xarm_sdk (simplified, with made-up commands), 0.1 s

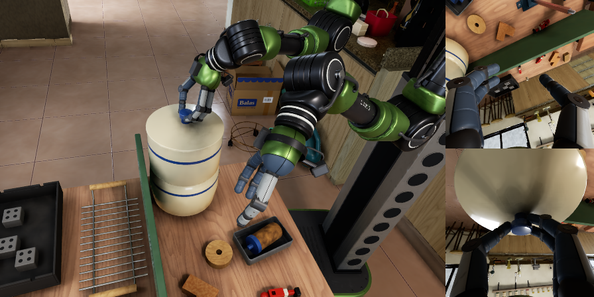R 652 130 330, 39 25 -89, -54 84 0, 24, tips 0 -20 144, 12 20 146, -12 22 145. L 543 460 389, 37 19 -91, 18 94 28, 66, tips 0 42 145, 12 -41 147, -12 -42 146. Base. Camera 640 788 806, -10 -74 -67, -99 5 10
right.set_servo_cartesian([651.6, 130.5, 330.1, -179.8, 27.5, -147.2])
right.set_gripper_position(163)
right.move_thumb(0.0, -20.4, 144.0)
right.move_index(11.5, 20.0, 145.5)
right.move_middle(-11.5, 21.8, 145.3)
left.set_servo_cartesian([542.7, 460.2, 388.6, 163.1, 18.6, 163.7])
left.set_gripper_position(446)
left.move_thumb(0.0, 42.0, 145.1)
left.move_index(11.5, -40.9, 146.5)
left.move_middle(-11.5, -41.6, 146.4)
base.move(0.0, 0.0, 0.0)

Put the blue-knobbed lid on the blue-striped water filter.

right.set_servo_cartesian([650.7, 131.8, 323.7, -179.9, 27.4, -147.1])
right.set_gripper_position(62)
right.move_thumb(0.0, 6.3, 131.6)
right.move_index(11.5, -3.0, 135.9)
right.move_middle(-11.5, -3.5, 134.9)
left.set_servo_cartesian([542.7, 460.8, 388.2, 163.1, 18.6, 163.8])
left.move_thumb(0.0, 41.6, 144.5)
left.move_index(11.5, -41.4, 146.5)
left.move_middle(-11.5, -42.0, 146.3)
